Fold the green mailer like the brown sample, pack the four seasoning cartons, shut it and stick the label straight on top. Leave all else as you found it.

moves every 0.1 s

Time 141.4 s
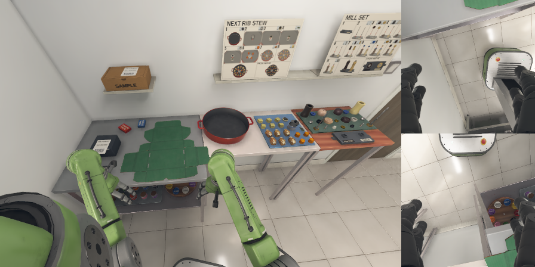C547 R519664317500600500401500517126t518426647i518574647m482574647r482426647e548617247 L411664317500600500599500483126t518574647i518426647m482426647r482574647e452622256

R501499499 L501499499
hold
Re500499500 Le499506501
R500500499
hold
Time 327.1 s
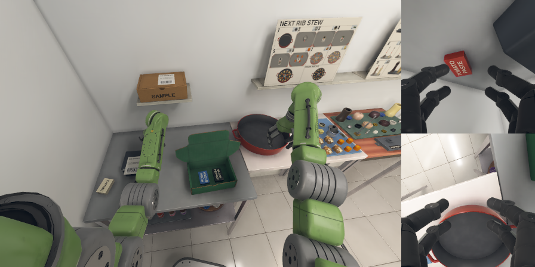C547 R592634367500600500401500514053t518466646i518535647m482536646r482465646e571587293 L432661397461584537427496432054t518535646i518465646m482466647r482534647e456619295

L484520543513491507500
L488515532510493505500
L493509520507496503500
L497502509504498502500
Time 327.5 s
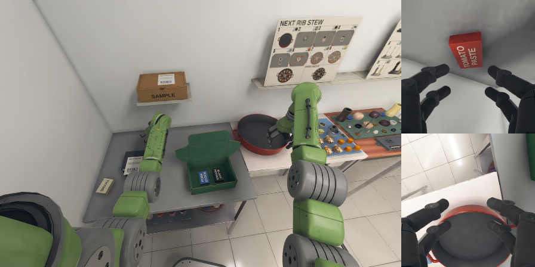C547 R592634366500600500401500514053t518466646i518535647m482536646r482465646e571587293 L427667408453577542433499426054t518535646i518465646m482465647r482534647e456617304

hold
hold
hold
L498504501t500503500i500497500m500497500r500503500
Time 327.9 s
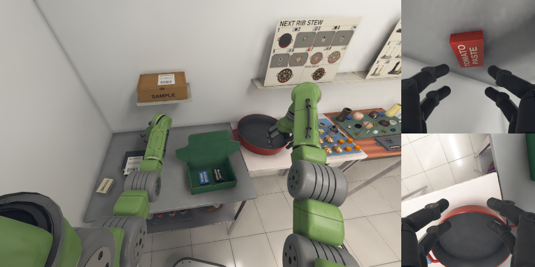C547 R592634366500600500401500514053t518466646i518535647m482536646r482465646e571587293 L427666409452576543433500425054t518535646i518465646m482465647r482535647e456617305

L496509502t500507500i500492500m500492500r500508500
L494515502
L493517502
L494517502i500498500
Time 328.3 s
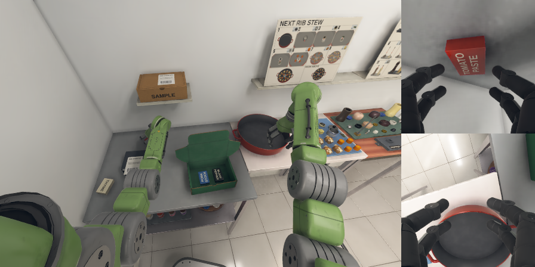C547 R592634366500600500401500514053t518466646i518535647m482536646r482465646e571587293 L424673410452577543433499425067t518542646i518458647m482458647r482542647e455617306

L495515502
L496511502
L497508500
L499503499
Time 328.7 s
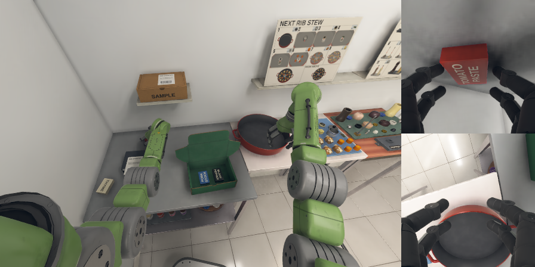C547 R592634366500600500401500514053t518466646i518535647m482536646r482465646e571587293 L423677412452576543433500425068t518542646i518458646m482458647r482542647e455617308

hold
hold
hold
Lt500494500i500506500m500505500r500494500
Lt500489500i500511500m500511500r500489500
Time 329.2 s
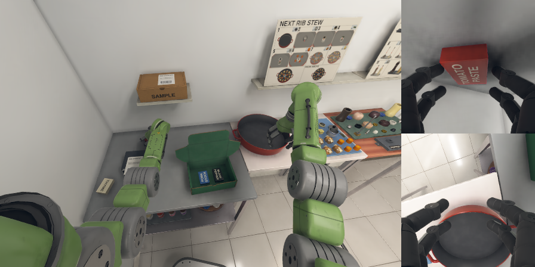C547 R592634367500600500401500514053t518466646i518535647m482536646r482465646e571587293 L423677412452576543433500425064t518539647i518459646m482460647r482540647e455617308

Lt500488500i500512500m500512500r500488500
Lt500490500i500512500m500512500r500489500
Lt500501500i500505500m500505500r500495500
Lt500499500i500501500m500501500r500499500
Lt500496499i500506499m500504499r500496499
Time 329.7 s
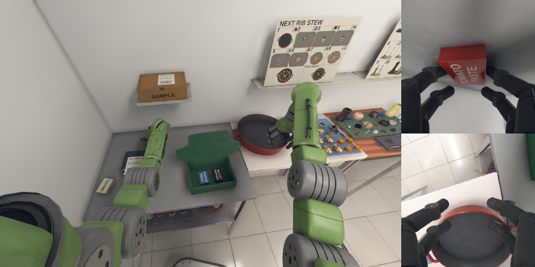C547 R592634367500600500401500514053t518466646i518535647m482536646r482465646e571587293 L423677412452576543433500425049t518532647i518467647m482471647r482529647e455617308

Lt500490498i500511498m500510497r500490497
Lt500489497i500515497m500513496r500487496
Lt500491498
Lt500490498i500516497m500507499r500493499
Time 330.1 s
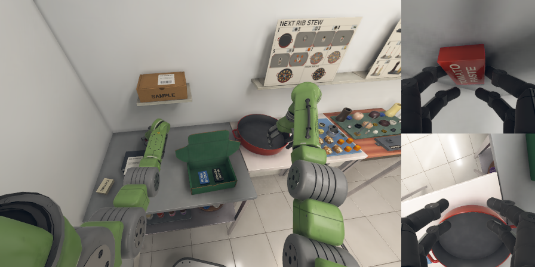C547 R592634366500600500401500514053t518466646i518535647m482536646r482465646e571587293 L423677412452576543433500425044t518528646i518468646m482482643r482518643e455617308

Lt500490498i500516497
Li500515497m500501500r500499500
Lt500492499i500513498m500498501r500502501
L500498498t500495499i500510499m500495502r500505502
L501495497t500496499i500508499m500493502r500507502
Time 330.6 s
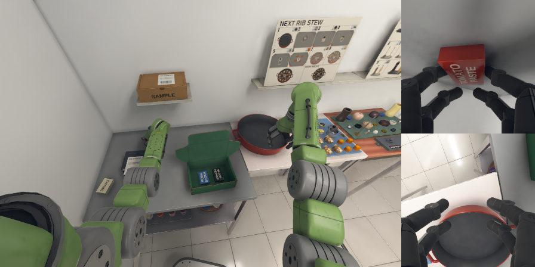C547 R592634366500600500401500514053t518466646i518535647m482536646r482465646e571587293 L423677412452576543433500425044t518528647i518468646m482484644r482516644e455617308

L503487495t500497499i500507499m500493501r500507501
L506478493i500505499m500495501r500506501
L509472487499501499500i500506499r500503500
L512470478497504499500t500495499i500508499m500501500r500500501
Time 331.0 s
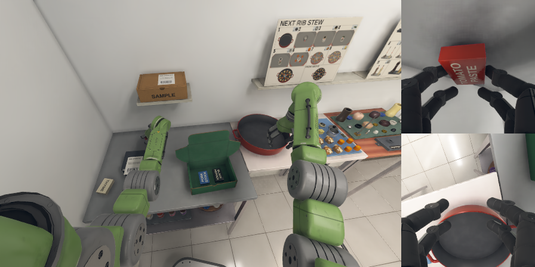C547 R592634366500600500401500514053t518466646i518535647m482536646r482465646e571586293 L425670409453577543433500426045t518529647i518468647m482477646r482523645e456618304

L514471467494507498500t500494499i500509499r500497500
L516474457492509498500t500492498i500511498m500504499r500496499
L518476451490510497500i500512498m500504499r500495499
L519478449489512497500
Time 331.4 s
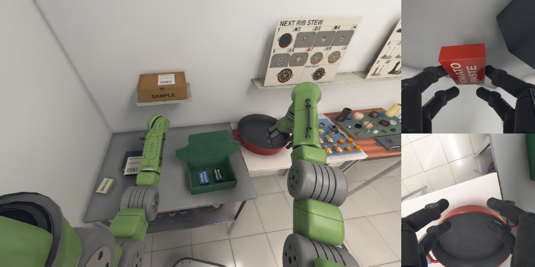C547 R592634366500600500401500514053t518466646i518535647m482536646r482465646e571586293 L432660393460582540424495435044t518529647i518468647m482480645r482520645e456622291

L519478449489512496500i500511498
L519478448489512496500t500493499i500510498m500499500r500501500
L519479448489511497500t500494499i500508499m500498501r500503501
L520483447488509497500t500495499i500507499m500497501r500504501
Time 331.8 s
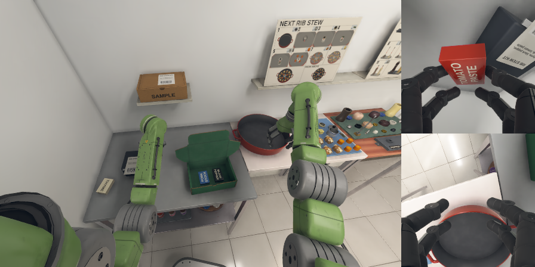C547 R592634367500600500401500514053t518466646i518535647m482536646r482465646e571586293 L440651372471589534414491450044t518529647i518468647m482481645r482519645e457622278

L520488447488505498500t500496499i500506499m500496501r500504501
L521494447488501499500i500505499r500504501
L524498449488499499500m500497500
L528500452490498499500t500495499i500507499m500499500r500500499
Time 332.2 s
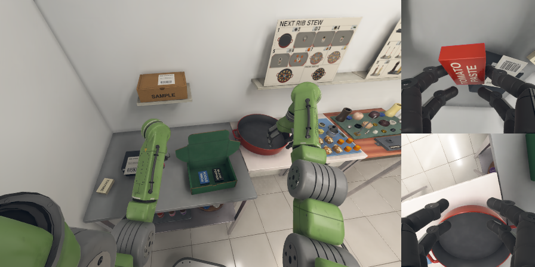C547 R592634367500600500401500514053t518466646i518535647m482536646r482465646e571586294 L450648351474594521412485455045t518529647i518468647m482477646r482524646e458619266

L535498460494500499500t500494498i500510498m500502499r500497499
L543495469499504498500t500493498i500511498m500504499r500496499
L550493479504507497500t500492498i500512497m500505499r500496499
L553494488507508497500m500504499r500496499
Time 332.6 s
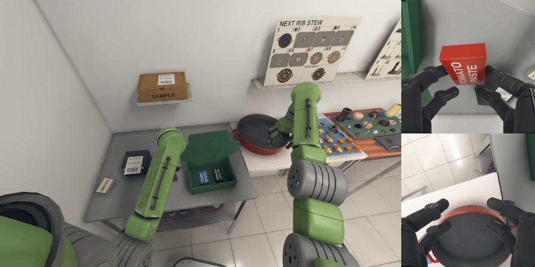C547 R592634367500600500401500514053t518466646i518535647m482536646r482465646e571586294 L466647338476595521410486460044t518528647i518468647m482480645r482520645e459616257

L554497498510509497500r500498500
L553502508513509498500t500493499i500510498m500501500r500500501
L552506516515509499500t500494499i500509499m500498501r500502501
L551509522516509499500i500508499m500497501r500503500
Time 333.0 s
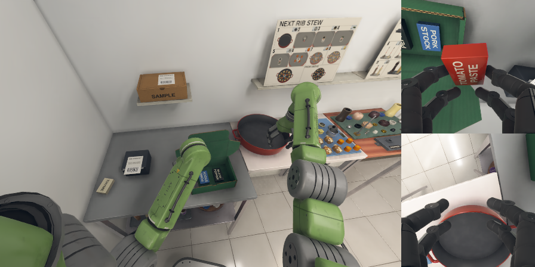C547 R592634367500600500401500514053t518466646i518535647m482536646r482465646e571587294 L488647342481590540405494469044t518529647i518469647m482481645r482519645e461620257

L549509524516508499500t500495499i500506499m500496501r500503500
L546509523516507500500t500496499i500505499m500496501r500504500
L538507518514506500500r500503501
L526505512510505500500i500506499m500499500r500501500
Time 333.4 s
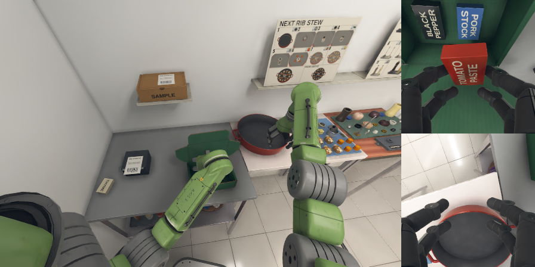C547 R592634367500600500401500514053t518466646i518535647m482536646r482465646e571587293 L507650351485579559402498478045t518529647i518468647m482477646r482523645e466625260

L514503507506503499500t500494499i500509498m500502499r500498500
L505501503i500510498m500503499r500497499
Li500511498m500503499r500497499
L499499499i500509498
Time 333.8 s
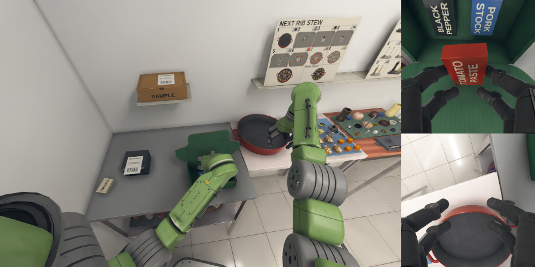C547 R592634367500600500401500514053t518466646i518535647m482536646r482465646e571587294 L511651354487576563402500480044t518529647i518468647m482479645r482521645e467626261

Lm500500501r500500501
L500504499t500495499i500507499m500498501r500502501
L502512500i500506499
L504524501t500496499m500498500r500502500
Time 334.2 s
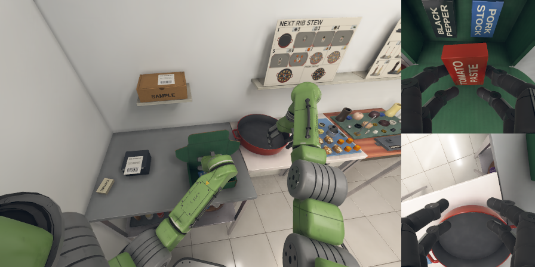C547 R592634367500600500401500514053t518466646i518535647m482536646r482465646e571587294 L511654354487576563402500481044t518529647i518468647m482479646r482522646e467627261

L505534501i500505499m500498500r500502500
L504538501m500498500r500502500
L502533500t500495499i500506499m500499500r500501500
L500523499t500494499i500509499m500502500r500498500
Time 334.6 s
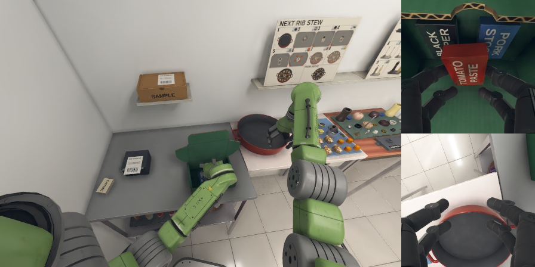C547 R592634367500600500401500514053t518466646i518535647m482536646r482465646e571587293 L513668355487576563402500480045t518529647i518468647m482477646r482524646e467630260

L500513498t500493498i500510498m500504499r500496499
L500506499
L499502499i500509498
Lt500495499i500508499m500499500r500501500
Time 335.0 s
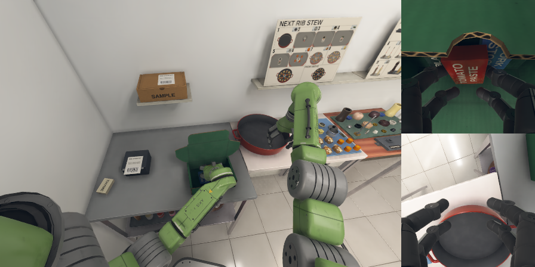C547 R592634367500600500401500514053t518466646i518535647m482536646r482465646e571587294 L513672355487576563402500480044t518528647i518468647m482480645r482520645e467631260

Li500507499
hold
hold
R510499497 Lt500496499i500505499
R522499494 Lt500499500i500502500
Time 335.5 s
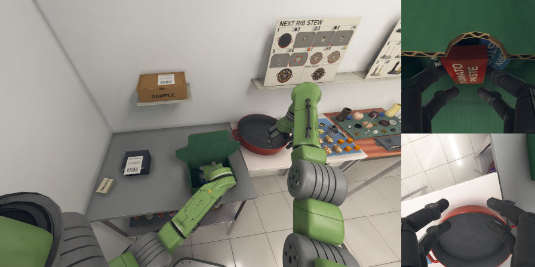C547 R593634367500600500401500514053t518466646i518535647m482536646r482465646e572587294 L513672355488576563402500481044t518529647i518468647m482479645r482521645e467631260

R529499493 Lt500501500i500499500
R527499494 L500499499t500502500i500499500m500499500r500501500
R517499496 L500495499t500502500i500498500m500498500r500502500
L499488499t500502500i500498500m500497500r500503500
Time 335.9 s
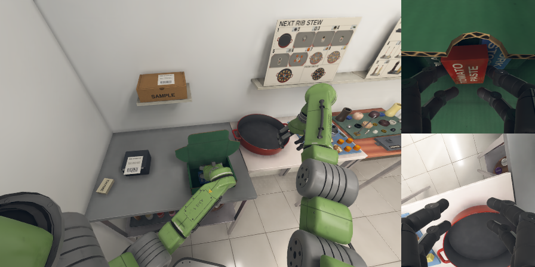C547 R604634365499600500401499514053t518466646i518535647m482536646r482465646e576586294 L513671355487576563402500481049t518531647i518466647m482478645r482522645e467631260

L499477498t500505500i500495500m500492501r500508501
L499469497t500510500i500490500m500484501r500516501
L499467496t500514499i500485499m500479501r500520501
L498472496t500516500i500482500m500478501r500522501
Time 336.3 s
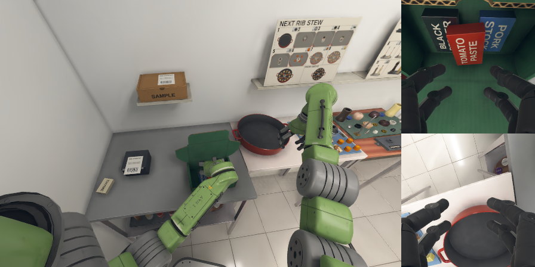C547 R604634365500600500401500514053t518466646i518535647m482536646r482465646e577586293 L513660354488576563402500481067t518541647i518457647m482464646r482536646e468628260

L491482492t500512500m500483501r500517501
L482490488i500494500m500490500r500510500
L467495481i500500499
L456496477i500502500
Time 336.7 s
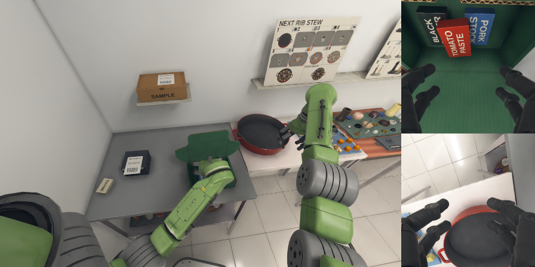C547 R604634365500600500401499514053t518466646i518535647m482536646r482465646e576586293 L506655349488576563402500481090t518552647i518446647m482448647r482552647e462628255

L459497479r500501500
L470498485
L485499493
L495500498
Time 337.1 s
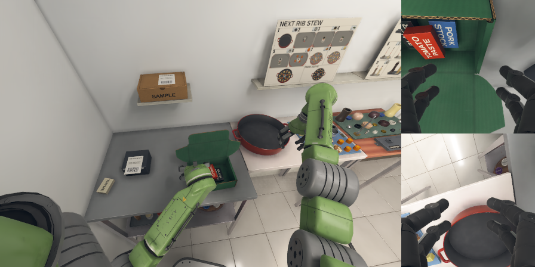C547 R604634365500600500401500514053t518466646i518535647m482536646r482465646e577586294 L494654343488576563402500481089t518552647i518447647m482448647r482553647e454628247

hold
hold
hold
hold
